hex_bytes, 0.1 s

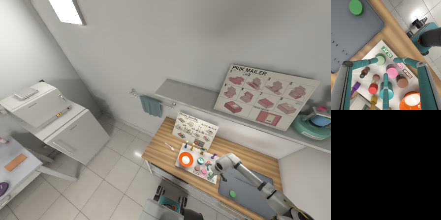R 387 1086 225, 0 100 -1, -99 0 13, 55, tips 0 -34 200, 29 17 199, -29 17 199. Base. Camera 1165, 0 74 67, 100 0 0

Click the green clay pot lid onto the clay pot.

86C6F08067FE7FE90EAF5800800800800800800800800800800800800
